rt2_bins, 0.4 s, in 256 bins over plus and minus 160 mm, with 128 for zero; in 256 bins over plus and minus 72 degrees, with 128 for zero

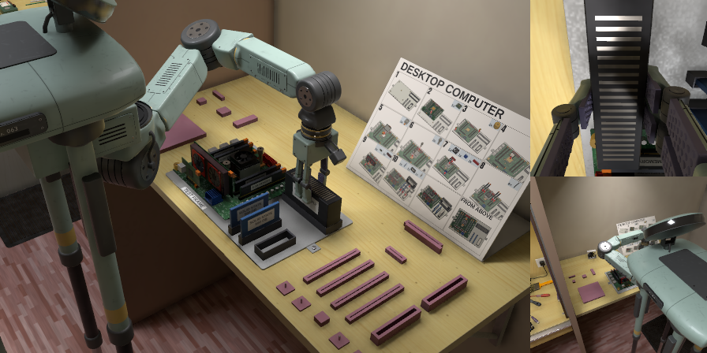R 572 -193 924, 0 0 -100, -100 0 0, 40. Base. Camera -156 -1000 1761, 48 65 -60, 80 -59 0

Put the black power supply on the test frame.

0 129 128 127 128 128 128 138 128 128 128
